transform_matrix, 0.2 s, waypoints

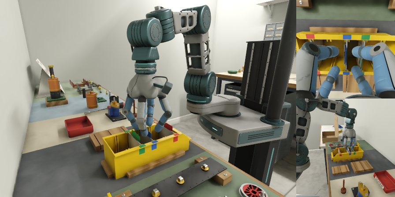R 530 234 968, -1 0 -100, 88 -47 -1, 45, tips 0 -33 158, 31 0 158, 0 31 158, -32 0 157. Base. Camera 644 684 1188, -25 -93 -28, -97 26 -1
matrix: 0.467 0.884 -0.008 0.530 0.884 -0.467 0.001 0.234 -0.003 -0.008 -1.000 0.968; gripper: 0.045; thumb: 0.000 -0.033 0.158; index: 0.031 0.000 0.158; middle: 0.000 0.031 0.158; ring: -0.032 0.000 0.157
base: 0.000 0.000 0.000

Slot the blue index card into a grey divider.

matrix: 0.467 0.884 -0.009 0.529 0.884 -0.467 0.001 0.233 -0.003 -0.009 -1.000 1.002; gripper: 0.059; thumb: 0.000 -0.039 0.158; index: 0.039 0.000 0.158; middle: 0.000 0.039 0.158; ring: -0.039 0.000 0.157
